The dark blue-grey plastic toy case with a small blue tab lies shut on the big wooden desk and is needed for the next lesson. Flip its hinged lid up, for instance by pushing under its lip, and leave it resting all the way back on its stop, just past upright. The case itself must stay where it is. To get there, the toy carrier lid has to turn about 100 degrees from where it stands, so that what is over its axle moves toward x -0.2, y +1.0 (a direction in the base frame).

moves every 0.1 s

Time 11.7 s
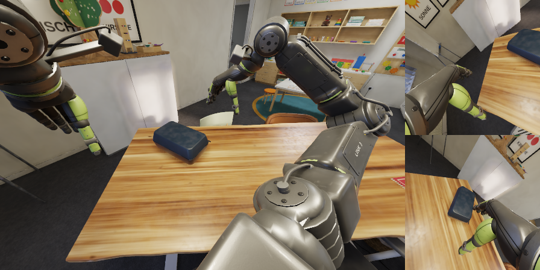C537 R517549359500600501429499571096t515488623i521606624m504606625r487607622l472604602e594543320 L437545310499600499571500430096t515512623i521394624m504394625r487393622l472396602e406506232

R500498498 L500499498
Rt507504501i500503499m500501500
Rt537527501i501509496m500509499r500504499
R499499499t558557487i503525486m500522495r499513495l497504497
Rt550582467i505530479m500539482r497528485l494509493
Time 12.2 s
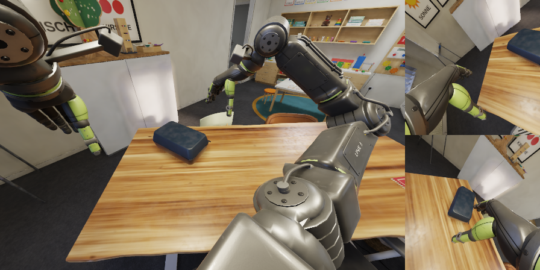C537 R517549359500600501429499571089t552512624i522615620m504617624r487612620l471605602e594543320 L437545309499600499571500430096t515512623i521394624m504394625r487393622l472396602e406506232

Rt510587453i505528478m500535479r496531480l490516486
Rt485561464i503516485r496521484l491516485
Ri501505495l494508492
Rt489511493m501501499r499502498l498503497
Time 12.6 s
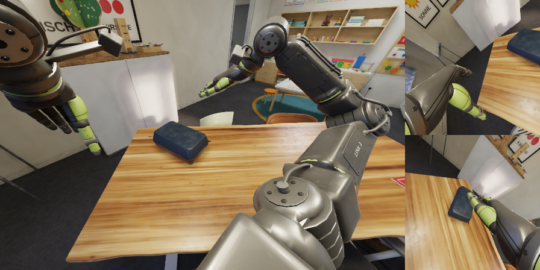C537 R517550359500600501429500571035t566596579i527642600m504651604r483641601l462619591e594543320 L437545309499600499571500430096t515512623i521394624m504394625r487393622l472396602e406506232

Rt496502499i498480513m501488509r500496504l499500499
Rt501498502i497457513m501464516r502477513l501491505
Rt503496504i497447502m500448509r503453512l504472509
Rt505495503i498461492m500451498r503450503l506457503
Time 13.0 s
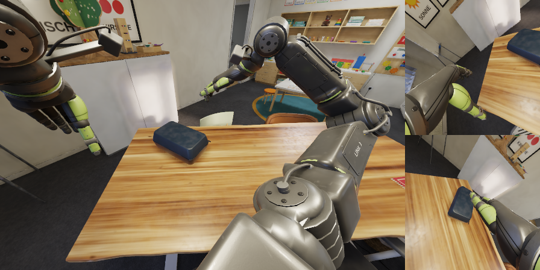C537 R517550359500600501429500571000t561599578i524599613m505615619r485617614l463606598e594543320 L437545309499600499571500430096t515512623i521394624m504394625r487393622l472396602e406506232

Rm500469493r502463494l505464495
hold
Rm500495498r501493497
Rr500497497l501497497
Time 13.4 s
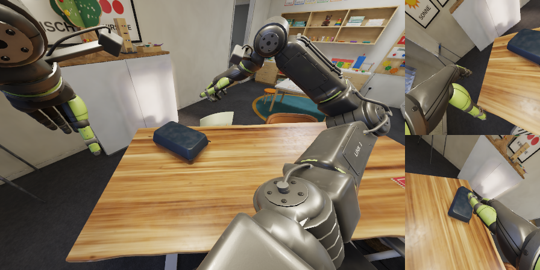C537 R517550359500600501429500571000t564596579i523581605m505585612r487580608l468571593e594543320 L437545309499600499571500430096t515512623i521394624m504394625r487393622l472396602e406506232

R500500498r500498498 L500501499
R500505498e501506499 L500506499e501507501
R500512499e500515500 L500513498e501514501
R500519499e501519499 L500519498e501520501
